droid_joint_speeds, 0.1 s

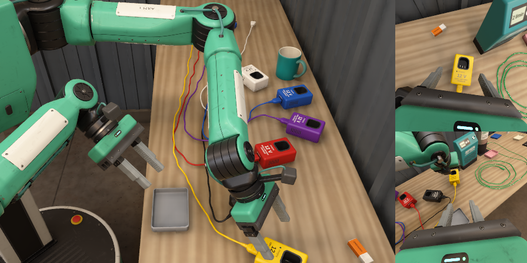R joints 86 -3 -93 110 -146 95 96, 501 185 197, 75 21 -62, 27 -96 0, 40. L joints 87 45 -99 91 -125 65 72, 743 301 100, 53 14 -84, 26 -97 -1, 90. Torso joints 649. Camera 928 -131 795, -50 54 -68, 73 68 0

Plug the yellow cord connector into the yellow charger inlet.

[0.03, 0.06, -0.08, 0.12, 0.00, 0.00, 0.11, 0.63, 0.23, 0.27, 0.01, 0.48, 0.10, 0.24, 0.07, 0.18, 0.021]
